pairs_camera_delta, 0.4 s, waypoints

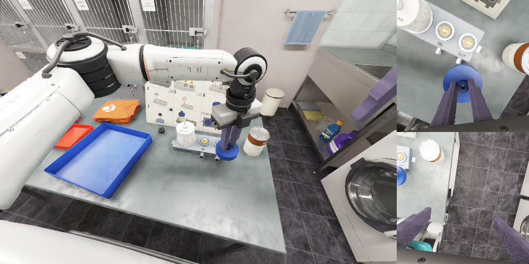R 371 -24 235, 0 70 71, 98 15 -15, 128. L 103 46 459, 1 70 71, 92 -28 27, 22. Base. Camera 505, 0 -70 -71

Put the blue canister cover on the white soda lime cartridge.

R: position x=+0 y=+0 z=+0 rotation rx=+0.0 ry=+0.1 rz=+0.0 | L: position x=-112 y=-111 z=+10 rotation rx=+0.0 ry=-0.3 rz=+0.2 grip=-8 | base forward=+0 left=+0 turn_left=+0.0
